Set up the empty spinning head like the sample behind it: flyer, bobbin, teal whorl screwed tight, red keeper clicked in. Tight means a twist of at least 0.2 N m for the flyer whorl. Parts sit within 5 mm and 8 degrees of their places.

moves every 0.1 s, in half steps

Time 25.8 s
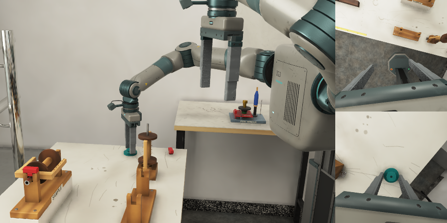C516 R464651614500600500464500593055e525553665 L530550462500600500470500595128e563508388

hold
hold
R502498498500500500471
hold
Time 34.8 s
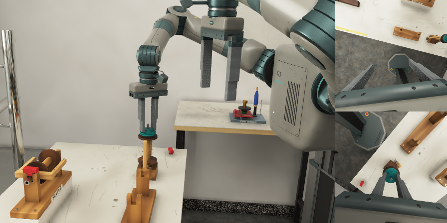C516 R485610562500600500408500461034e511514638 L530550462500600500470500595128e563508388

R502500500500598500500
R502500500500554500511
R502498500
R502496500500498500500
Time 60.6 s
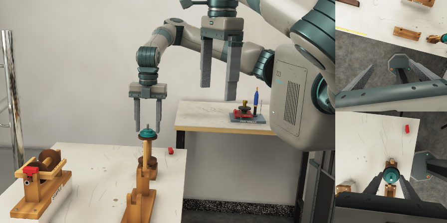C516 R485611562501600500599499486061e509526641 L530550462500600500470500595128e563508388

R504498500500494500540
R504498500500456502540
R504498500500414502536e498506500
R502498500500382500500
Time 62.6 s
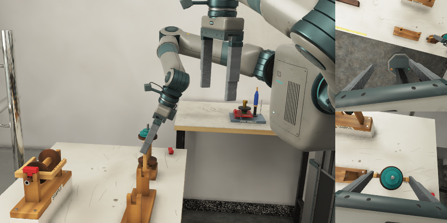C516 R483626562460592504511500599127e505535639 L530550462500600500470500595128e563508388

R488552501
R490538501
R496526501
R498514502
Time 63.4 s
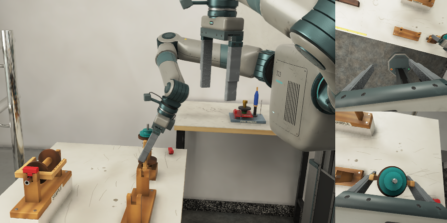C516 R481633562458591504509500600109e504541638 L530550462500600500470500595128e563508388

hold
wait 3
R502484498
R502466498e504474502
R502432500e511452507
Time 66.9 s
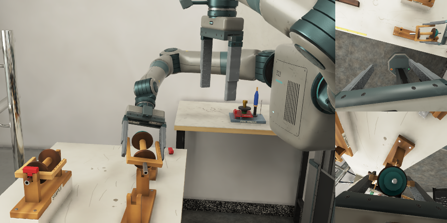C516 R483616512501563422597519517109e507557645 L530550462500600500470500595128e563508388

R500510452467528474500
R500508454469528476500
R499506458472526478500
R500506464476522481500
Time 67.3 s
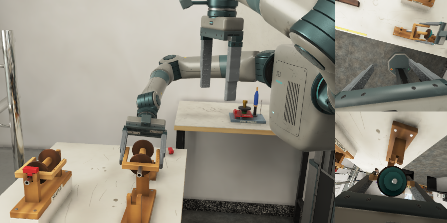C516 R482618505496549413600507499109e507565643 L530550462500600500470500595128e563508388

R501502472482516486500
R502502480487512490500
R503498488493508493500
hold
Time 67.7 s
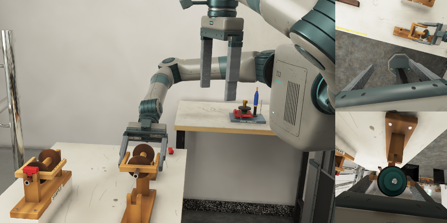C516 R482619501493543410600500492109e507568642 L530550462500600500470500595128e563508388

R504498499
R504498499498500500500
hold
hold
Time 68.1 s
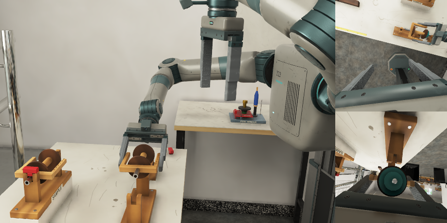C516 R482619501493542410600500492109e507568642 L530550462500600500470500595128e563508388

hold
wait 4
R506496499
hold
hold
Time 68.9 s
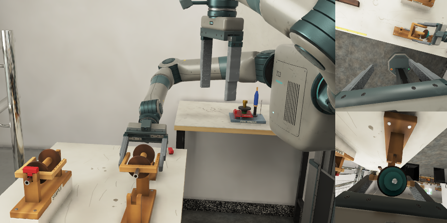C516 R482619501493542410600500492109e507568642 L530550462500600500470500595128e563508388

hold
hold
R503500488
R503502476
R499508456
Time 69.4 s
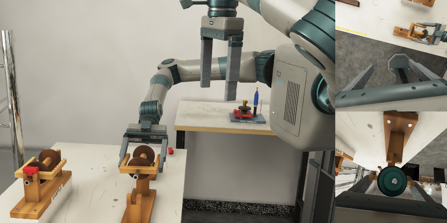C516 R482619499493542410600500492109e506569641 L530550462500600500470500595128e563508388

R499514443
R499522445
R499528456e483528456
R501536476
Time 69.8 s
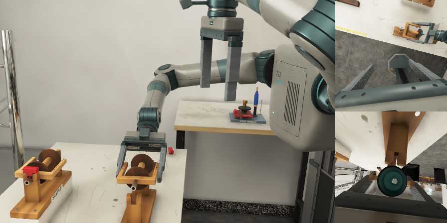C516 R481623490493542410600499492109e503574633 L530550462500600500470500595128e563508388

R503538488
R504540499
R504538500
R504534500
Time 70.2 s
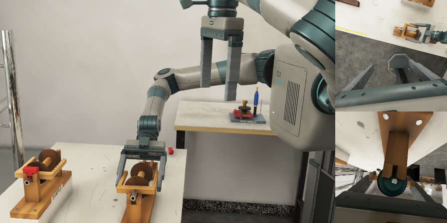C516 R481630490493542410600500492109e503577631 L530550462500600500470500595128e563508388

R504532500
R504528500
R506522501
R506512501
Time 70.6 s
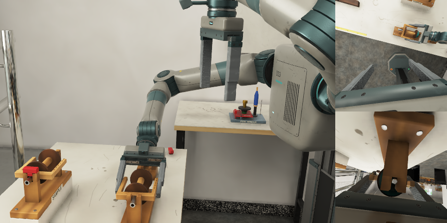C516 R481635490493542410600500492109e503579630 L530551462500600500470500595128e563508388

hold
hold
hold
hold
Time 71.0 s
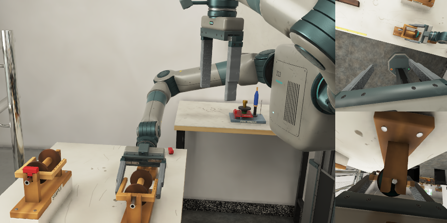C516 R481635490493542410600500492109e503579629 L530550462500600500470500595128e563508388

hold
hold
hold
hold
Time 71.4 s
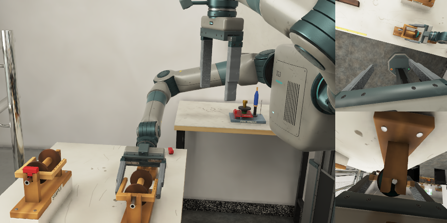C516 R481635490493542409600500492109e503579629 L530550462500600500470500595128e563508388

R506500501500500500518
hold
hold
hold
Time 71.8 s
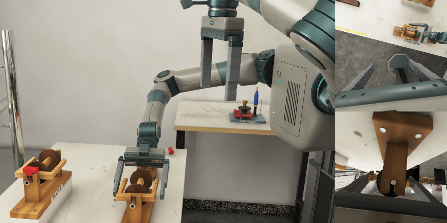C516 R481636490493542409600500492127e503580630 L530550462500600500470500595128e563508388

R502490498502500500500
R504480499504502497500
R504456500507504491500
R504432502514508486500
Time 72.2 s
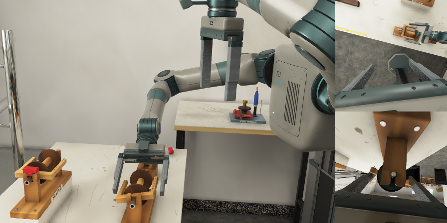C516 R481632490493545411599497491127e503579630 L530550462500600500470500595128e563508388

R503406506519512480500
R505390511523516475500
R509392525526520471500e483406504
R513408546528522471500
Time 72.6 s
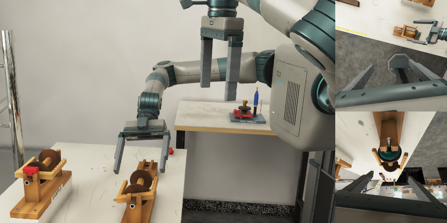C516 R482615492492557418597484480127e501569631 L530550462500600500470500595128e563508388

R518438571530522471500
R522468597530524471500
R526496616529524473500
R528518630527524475500e540464571
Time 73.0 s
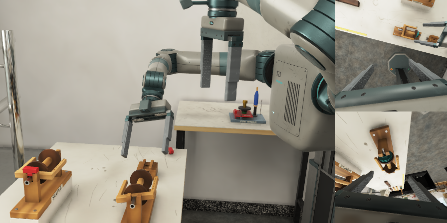C516 R485610508492571430589474463127e503557637 L530550462500600500470500595128e563508388

R530532635527524477500
R531538639527524477500
R533540639527524477500
R531538639527524477500
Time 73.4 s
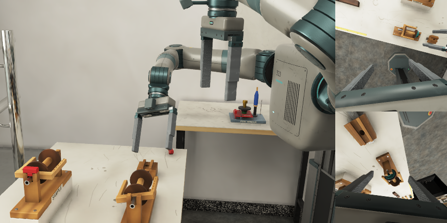C516 R490616531492581442579470447127e511553651 L530550462500600500470500595128e563508388

R531538639529526477500e554486567
R531538639529526479500e555486563
R531538639528528481500e559488562
R533538639528528483500e563494560 Le498500500
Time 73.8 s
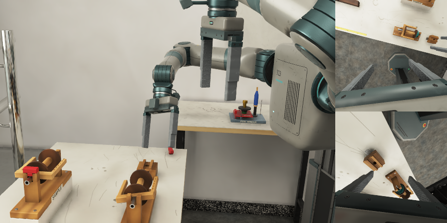C516 R494622554495590457566471431127e522552662 L530550462500600500470500595128e563508388

R531536639528530485500e563496558 Le500500500
R531536639528530487500
R529536639528530489500
R531534639529530490500
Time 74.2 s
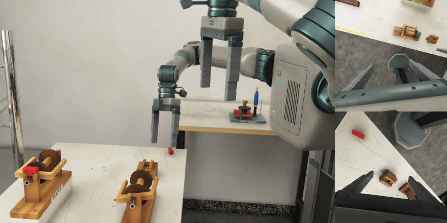C516 R499629577495596472551478417127e533551672 L530550462500600500470500595128e563508388

R531534639529530490460
R531534639529532490460
R530532635527530491460
R529530628527528491474
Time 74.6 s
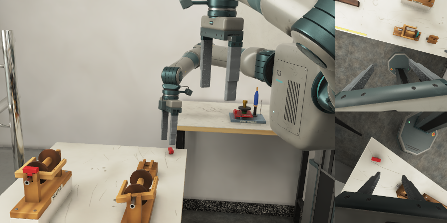C516 R504634600497599488535490407064e546553680 L530550462500600500470500595128e563508388

R527526610523524493500
R522520587519520494500
R517514562515514496500
R511508540510510497500
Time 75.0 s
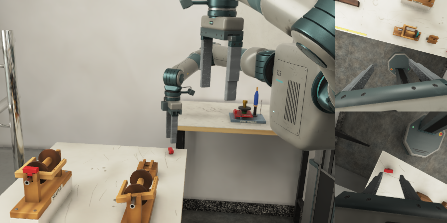C516 R507638614500600498524498403062e554554684 L530550462500600500470500595128e563508388

R507504521
hold
hold
hold
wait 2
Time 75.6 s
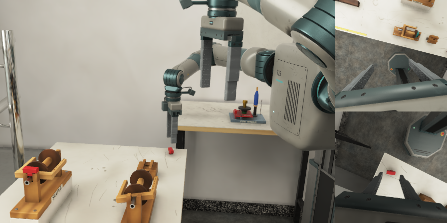C516 R508639616500600500522500403062e555554685 L530550462500600500470500595128e563508388

hold
R500498498
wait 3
R502508498
R502520498
R502540498
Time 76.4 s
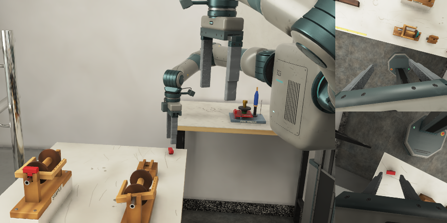C516 R507640616500600500522500403062e554554685 L530550462500600500470500595128e563508388

R502554498
R500556498e479506491
R500548500e483506492
R500534500
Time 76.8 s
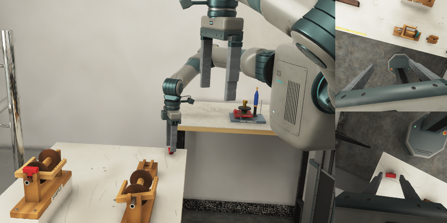C516 R507649616500600500522500403062e552556683 L530550462500600500470500595128e563508388

R502522498
hold
R502504498
hold
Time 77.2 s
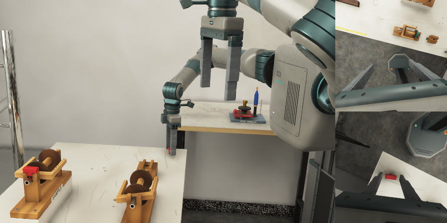C516 R507652616500600500522500403062e551556683 L530550462500600500470500595128e563508388

R502498500500500500469
hold
hold
hold
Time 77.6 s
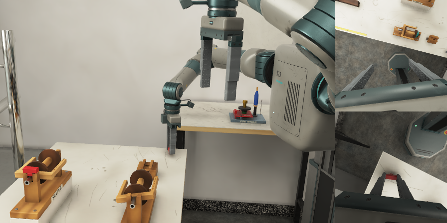C516 R507652616500600500522500403038e551556683 L530550462500600500470500595128e563508388

hold
R502498498500500500492
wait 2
R502484498500500500490
R502468498500498500500
R502436498500492500500
R502408498500484500500
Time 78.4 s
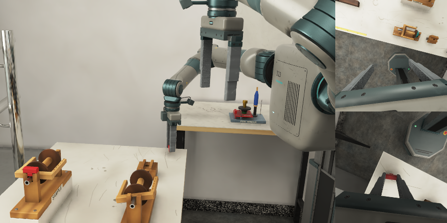C516 R507648616500600500524500403038e553555684 L530550462500600500470500595128e563508388

R501382492502476500500
R498370480502470500500
R492382449502466500500
R486404416500466498500e419460458
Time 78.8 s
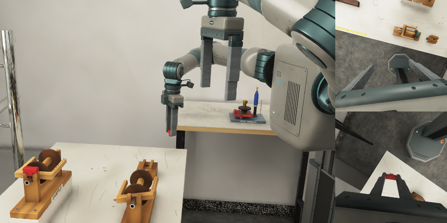C516 R507631614499600500536500407038e553552684 L530550462500600500470500595128e563508388

R480434387500466498500e383462433
R476458368500468500500e371466420
R477474360500470500500e367472405
R477480356498470500500e372474396
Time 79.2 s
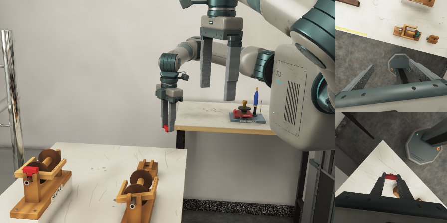C516 R502620593500600501555500416038e533546672 L530550462500600500470500595128e563508388

R477482358498470500500e379476386
R477482358498470500500e388480381
R477482356498470502500e397478374
R475484356498470502500
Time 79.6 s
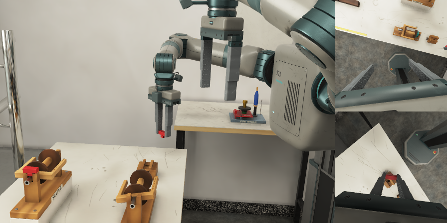C516 R498617570501600500568500427038e514542653 L530550462500600500470500595128e563508388

R475484356500472502500
R475482358500472500500
R477482358500470500500
R475482358498470500500e444488364
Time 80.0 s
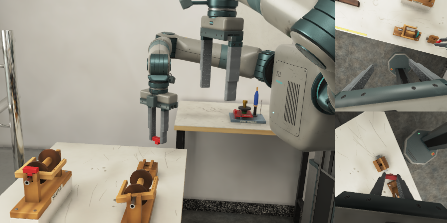C516 R494614546501600501580500439038e500539630 L530550462500600500470500595128e563508388

R477484358498470502500
R475484360498472502500
R475484360498472502500
R475482360498470502500
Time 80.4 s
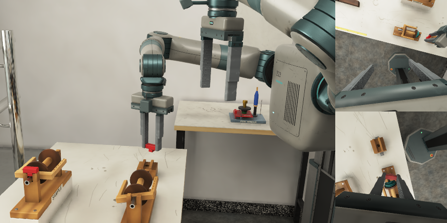C516 R489612523501600501589500454038e493537607 L530550462500600500470500595128e563508388

R477482360498470502500
R477482360498470502500
R475484360500472502500
R475484362500472502500
